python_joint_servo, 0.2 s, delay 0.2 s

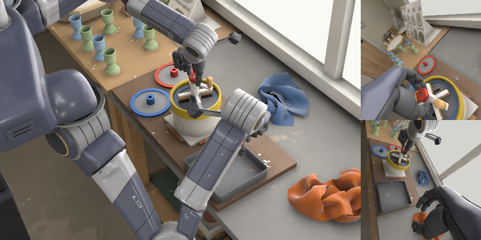R joints 71 53 -51 108 77 -99 -26, 422 -292 299, 0 0 -100, 71 70 0, 28, tips 15 25 124, 23 68 125, 6 68 125, -10 40 66, -21 39 60. L joints 1 89 -106 68 72 -104 141, 527 66 203, 1 0 -100, -26 -96 0, 35, tips 15 -22 124, 24 -72 125, 6 -72 125, -10 -40 66, -21 -39 59. Torso joints 650. Base. Camera -133 -1003 1253, 35 63 -70, 84 -54 -6
right.servo_j([1.248, 0.925, -0.892, 1.889, 1.336, -1.733, -0.445])
right.gripper.move(0.028)
right.move_thumb(0.015, 0.025, 0.124)
right.move_index(0.023, 0.068, 0.125)
right.move_middle(0.006, 0.068, 0.125)
right.move_ring(-0.010, 0.040, 0.066)
right.move_little(-0.021, 0.039, 0.060)
left.servo_j([0.015, 1.555, -1.850, 1.181, 1.255, -1.815, 2.467])
left.gripper.move(0.035)
left.move_thumb(0.015, -0.022, 0.124)
left.move_index(0.024, -0.072, 0.125)
left.move_middle(0.006, -0.072, 0.125)
left.move_ring(-0.010, -0.040, 0.066)
left.move_little(-0.021, -0.039, 0.059)
torso.move(0.650)
base.move(0.000, 0.000, 0.000)

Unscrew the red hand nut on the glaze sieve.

right.servo_j([1.252, 0.925, -0.899, 1.888, 1.336, -1.727, -0.448])
right.move_index(0.024, 0.068, 0.125)
right.move_ring(-0.010, 0.041, 0.066)
left.servo_j([0.283, 1.625, -1.918, 1.627, 0.955, -1.394, 1.923])
left.move_index(0.024, -0.071, 0.125)
left.move_little(-0.021, -0.039, 0.060)
torso.move(0.652)
